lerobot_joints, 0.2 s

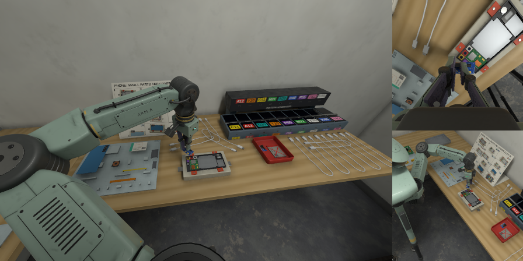R joints -58 108 75 116 -108 -93 -12, 655 -28 114, 9 1 -100, -76 -64 -7, 8. Torso joints 596. Base. Camera 241 -12 518, 78 -11 -62, -14 -99 0
{"j1.pos": -57.9, "j2.pos": 108.0, "j3.pos": 74.8, "j4.pos": 116.3, "j5.pos": -108.1, "j6.pos": -92.9, "j7.pos": -11.6, "grip.pos": 7, "t1.pos": 595.8, "forward.pos": 0.0, "left.pos": 0.0, "turn_left.pos": 0.0}

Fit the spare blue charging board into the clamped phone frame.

{"j1.pos": -54.0, "j2.pos": 107.8, "j3.pos": 74.7, "j4.pos": 117.6, "j5.pos": -107.8, "j6.pos": -92.0, "j7.pos": -7.2, "grip.pos": 6, "t1.pos": 595.9, "forward.pos": 0.0, "left.pos": 0.0, "turn_left.pos": 0.0}
